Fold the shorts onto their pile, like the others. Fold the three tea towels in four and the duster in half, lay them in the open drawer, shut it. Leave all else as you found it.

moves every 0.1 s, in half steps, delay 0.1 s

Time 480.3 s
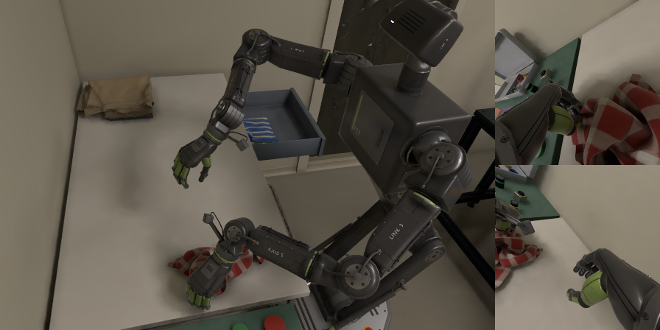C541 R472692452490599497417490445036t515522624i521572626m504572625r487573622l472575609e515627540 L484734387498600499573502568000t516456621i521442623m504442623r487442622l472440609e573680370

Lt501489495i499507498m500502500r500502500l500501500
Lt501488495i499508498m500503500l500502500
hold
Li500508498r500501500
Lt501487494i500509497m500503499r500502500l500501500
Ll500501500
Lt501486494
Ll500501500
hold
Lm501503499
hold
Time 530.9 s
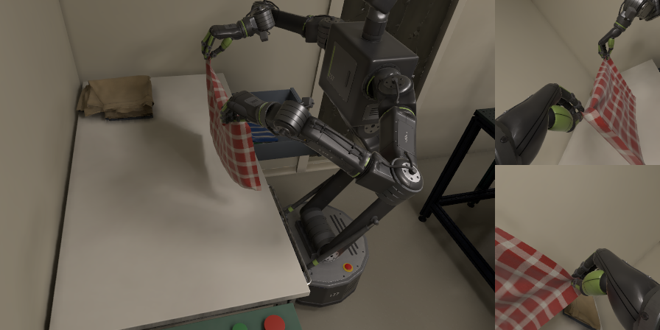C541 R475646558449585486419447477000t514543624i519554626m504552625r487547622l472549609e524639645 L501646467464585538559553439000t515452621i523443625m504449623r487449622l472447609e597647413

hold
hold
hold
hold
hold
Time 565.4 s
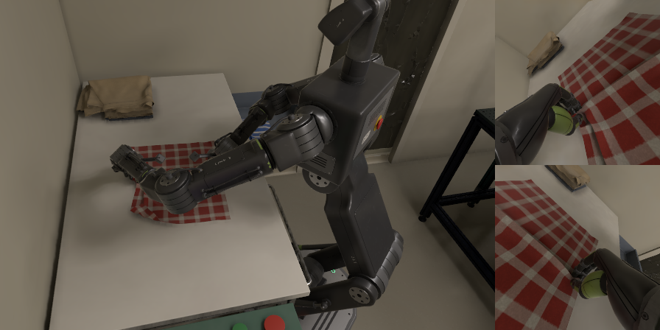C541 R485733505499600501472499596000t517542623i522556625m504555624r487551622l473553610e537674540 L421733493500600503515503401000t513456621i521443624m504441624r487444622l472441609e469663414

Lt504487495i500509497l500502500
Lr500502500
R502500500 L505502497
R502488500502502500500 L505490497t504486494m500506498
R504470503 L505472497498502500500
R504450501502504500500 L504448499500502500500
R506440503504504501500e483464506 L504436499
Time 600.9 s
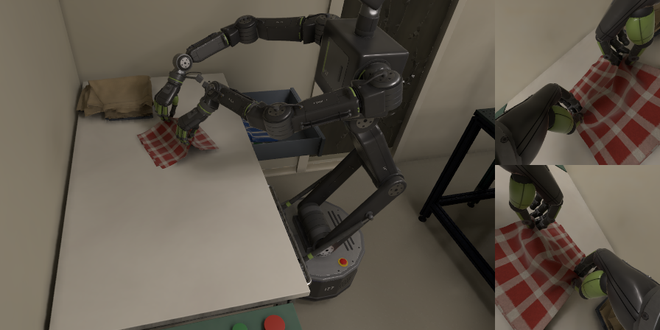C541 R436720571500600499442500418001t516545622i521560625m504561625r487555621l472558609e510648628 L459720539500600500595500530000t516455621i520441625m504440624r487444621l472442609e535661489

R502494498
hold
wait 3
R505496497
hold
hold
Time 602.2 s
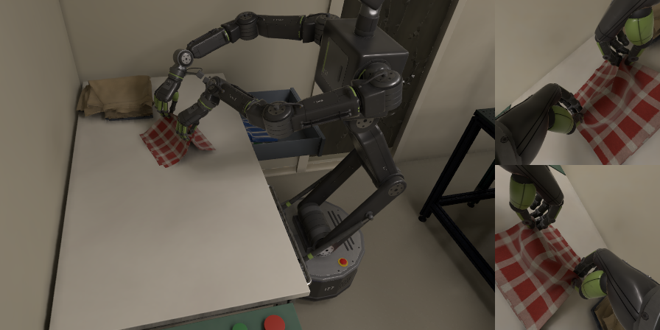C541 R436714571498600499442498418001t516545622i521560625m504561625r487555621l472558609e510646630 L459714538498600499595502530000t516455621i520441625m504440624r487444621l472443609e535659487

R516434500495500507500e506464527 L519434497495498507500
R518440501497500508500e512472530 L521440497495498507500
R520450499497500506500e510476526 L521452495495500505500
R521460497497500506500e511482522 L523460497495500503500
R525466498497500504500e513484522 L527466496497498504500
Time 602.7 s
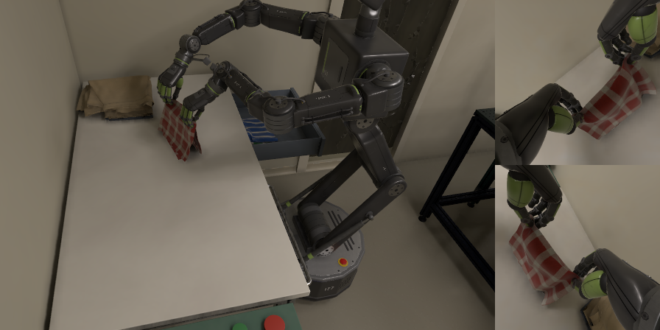C541 R440699571492600495442491419001t516545622i521560625m504561625r487556621l472558609e513636638 L464699537492599494595510531000t516455621i520441625m504440624r487444621l472443609e534651482

R529470498498498502500 L531470494
R535472497498498502500 L539472494498498502500
R541474496 L543474494498498502500
R549474495498498502500l500499500 L549476495
R553476494 L553478494498498502500
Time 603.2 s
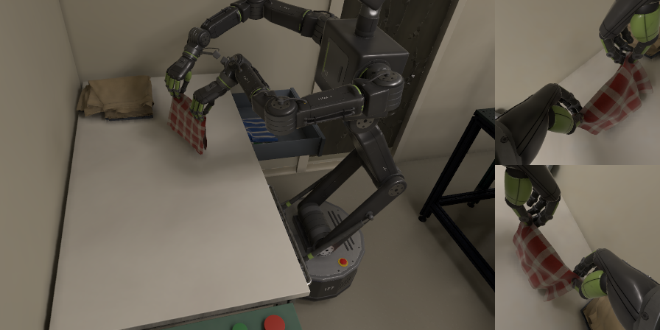C541 R448692570490599493443488419001t516545622i521560625m504561625r487556621l472558609e517631645 L473692536489599492594513532000t516455621i520441625m504440624r487444621l472443609e534649478

R557480494500498502500e521478525 L559480495
R562480493 L563480495498498502500e505494482
R568482492498500502500 L568482494e504494484
R572486492498498502500 L572486494498500502500e502482486
R576492493498498502500 L578490495498498502500e498464488
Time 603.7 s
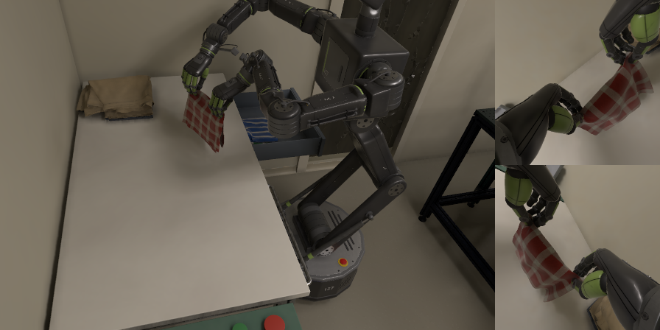C541 R465687568487599491444485418001t516545622i521560625m504561625r487556621l472557609e523625653 L490687535487599491593515533000t516455621i520441625m504440624r487444621l472443609e535648473

R574490491 L578490495e497456492
R566494494 L565496495e498462500
R548494493500498502500 L547496495e498464500
R525500496e505510507 L525500496498500500500e498480502
L508498499
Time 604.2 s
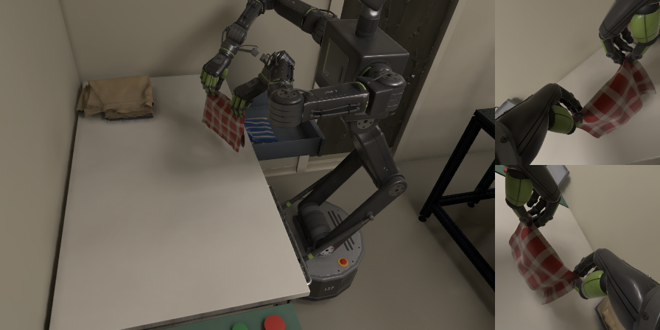C541 R481686567486598490446483418001t516545622i521560625m504561625r487556621l472557609e529625660 L506686534486598489593517534000t516455621i520441625m504440624r487444621l472443609e535638471

L502498500
R502502498
hold
hold
L504496501
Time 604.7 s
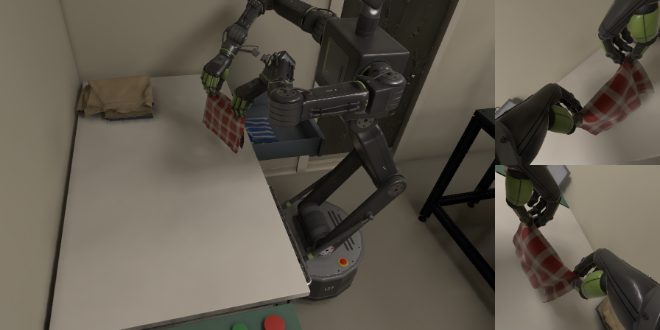C541 R481686567486598490446484418001t516545622i521560625m504561625r487556621l472557609e529626660 L507686534486598489593517534000t516455621i520441625m504440624r487444621l472443609e535637471

hold
hold
hold
L504498499
B499499499
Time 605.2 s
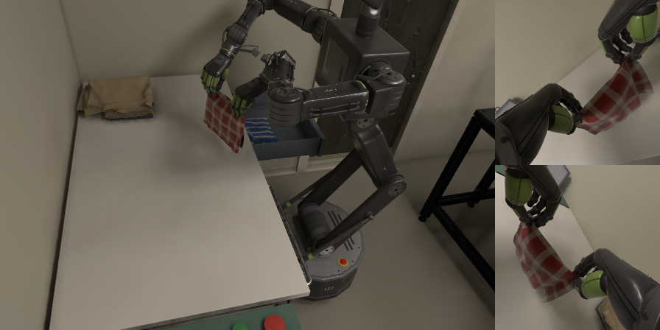C541 R481686567486598490446484418001t516545622i521560625m504561625r487556621l472557609e529626660 L507686534486598489593517534000t516455621i520441625m504440624r487444621l472443609e535637471

B494495492
B484489481
B472481469
B462475459
B455470450
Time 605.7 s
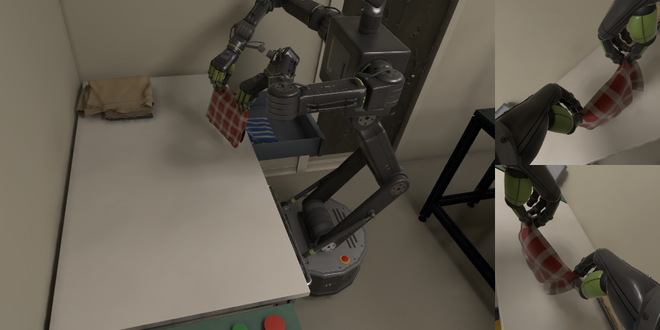C541 R489686582486599491440484422001t516545622i521560625m504561625r487556621l472557609e541626670 L512686548486599490595516527000t516455621i520441625m504440624r487444621l472443609e536637481

B451467445
B449466443
B450468444
R499498492 B454470448
B460473454
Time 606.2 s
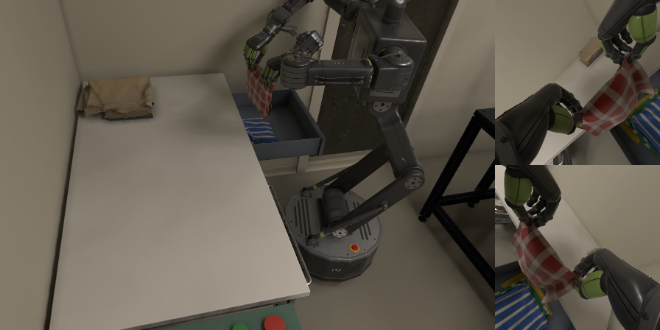C541 R522686630484598493425483436001t516545622i521560625m504561625r487556621l472557609e589626703 L538686592483598493598517507000t516455621i520441625m504440624r487444621l472443609e546637519

B468478463
B477485474
B488492487
hold
hold
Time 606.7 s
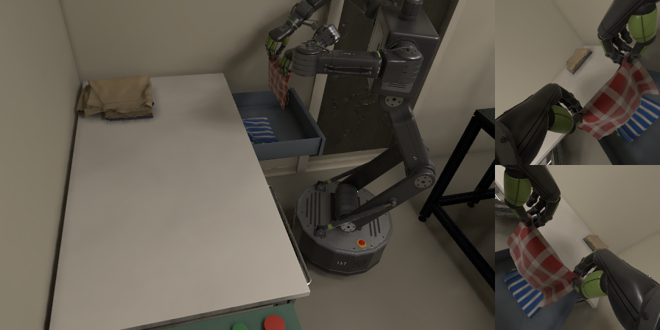C541 R542685649483598495419483444001t516545622i521560625m504561625r487556621l472557609e620626717 L554685609483598495598517497000t516455621i520441625m504440624r487444621l472443609e555637540

hold
hold
hold
hold
hold
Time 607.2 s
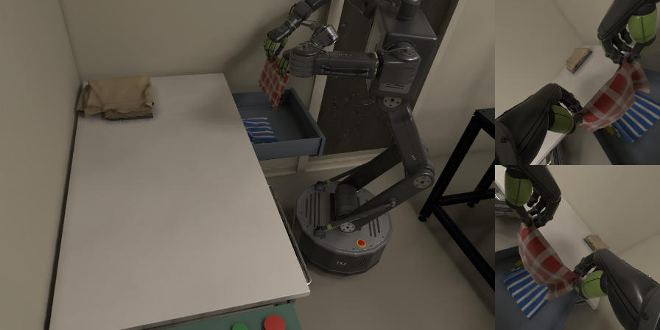C541 R541686649483598495419483444001t516545622i521560625m504561625r487556621l472557609e621626718 L553686609483598495599517497000t516455621i520441625m504440624r487444621l472443609e555637541

hold
hold
hold
hold
hold
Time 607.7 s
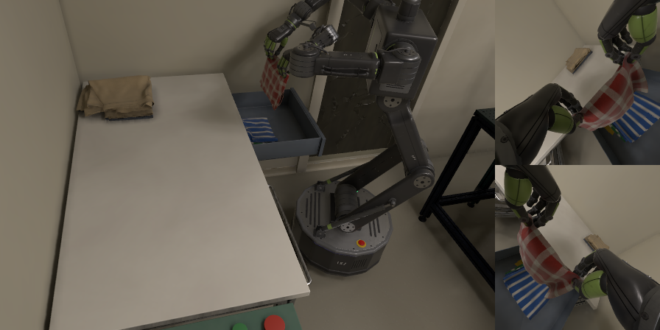C541 R540686649483598496419484444001t516545622i521560625m504561625r487556621l472557609e620626718 L552686609483598495599517497000t516455621i520441625m504440624r487444621l472443609e555637540

R508508499 L508508501e499498504
R516520502e504506501 L514520502e501498510
R523534505500502500500e511518506 L520532503e499500518
R527542506 L523542505500502500500e501508518
R529548506 L525548508
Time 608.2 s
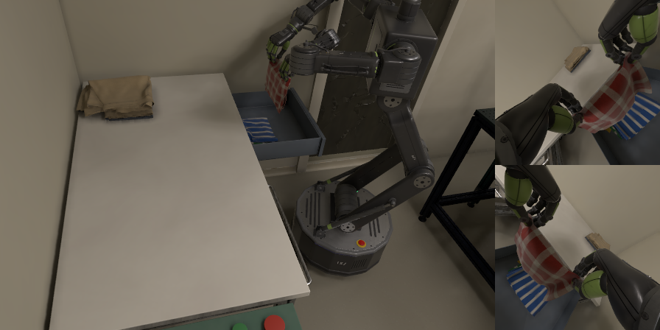C541 R544692650483598496418484444001t516545622i521560625m504561625r487556621l472557609e622628719 L556692610483598495599517496000t516455621i520441625m504440624r487444621l472443609e555637543

R527546508 L525548506
R527548506500502500500 L525550506
R525550506 L525550506
R525548508500500500500 L525550508
R525548510 L523550507e509530522
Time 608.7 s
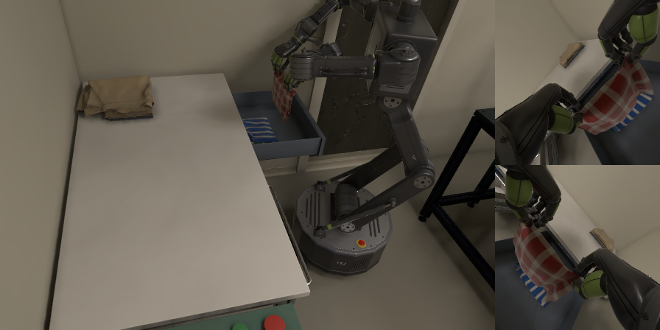C541 R551706653483598496418484445001t516545622i521560625m504561625r487556621l472557609e627635721 L562706613483598495598517496000t516455621i520441625m504440624r487444621l472443609e557646549

R523550507 L523550507e509526522
R521548507 L523548507e511532520
R517540507 L519540507e511540510
R514526504 L514526504e510542499
R508512499 L508514499e507528497
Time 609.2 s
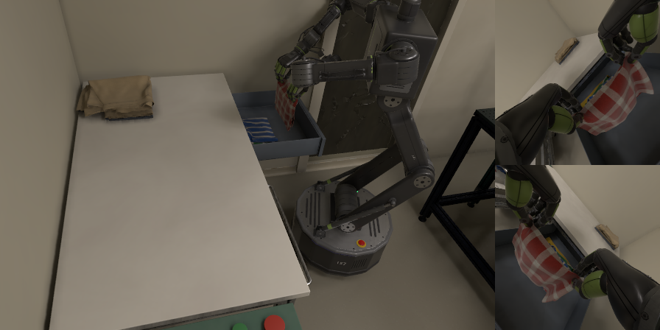C541 R556719656483598496418484445000t516545622i521560625m504561625r487556621l472557609e630641721 L568718615483598495599517496000t516455621i520441625m504440624r487444621l472443609e560655554

R503502496500500500500 Le503510496
hold
R502498498
hold
hold
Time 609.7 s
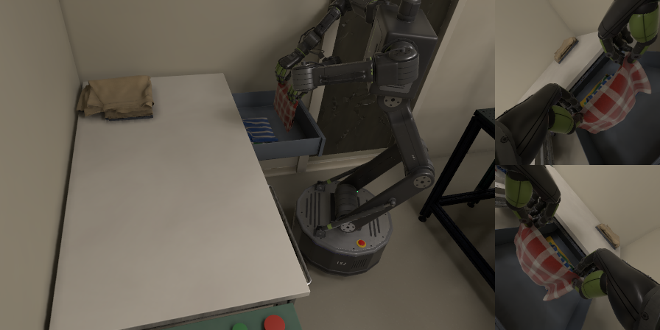C541 R557720656483598496418484445000t516545622i521560625m504561625r487556621l472557609e631642721 L568720615483598495599517496000t516455621i520441625m504440624r487444621l472443609e561659554

hold
hold
hold
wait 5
R508502499 L508504501500502500500
R516508502 L516510502e508524503
